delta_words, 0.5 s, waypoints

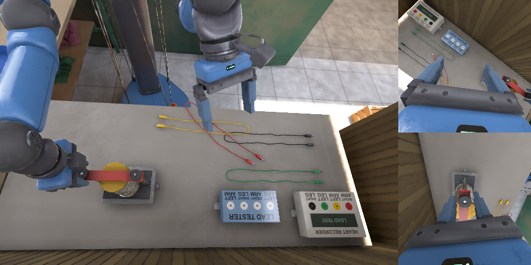R -250 514 85, 0 100 0, -23 0 97, 41. L 98 355 187, 27 81 -53, -89 -1 -46, 94. Camera 780, 9 92 38, 100 -10 0

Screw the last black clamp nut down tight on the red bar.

R down 1 ccw 56 close 40 L right 0
